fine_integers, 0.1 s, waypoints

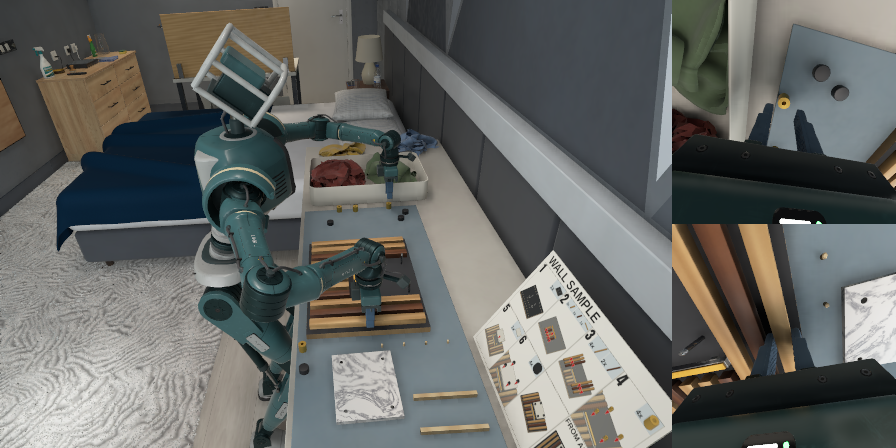R 347 -326 49, 0 0 -100, -2 -100 0, 21. L 490 294 78, 0 0 -100, -2 -100 0, 30. Base. Camera 264 -1155 858, 1 85 -53, 100 -5 -5
34749,-32636,4857,-31386,254,19,2135,49032,29448,7777,-31389,249,30,3034,0,0,0

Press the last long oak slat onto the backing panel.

34754,-32625,4461,-31408,258,18,34,49026,29457,7782,-31390,320,-60,3034,32,19,-7
